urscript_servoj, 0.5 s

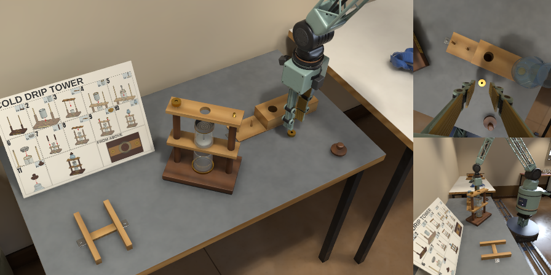R joints 23 38 114 0 28 -11, 670 -276 81, 0 0 -100, -21 -98 0, 45. Torso joints 27. Base. Camera 300 893 1275, 35 -58 -74, -84 -54 3
servoj([0.4055, 0.6705, 1.9888, -0.0077, 0.4820, -0.1845])
rq_move(190)
set_torso([0.027])
set_base([0.000, 0.000, 0.0000])

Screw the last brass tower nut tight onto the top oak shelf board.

servoj([0.4063, 0.7103, 1.9965, -0.0030, 0.4357, -0.1894])
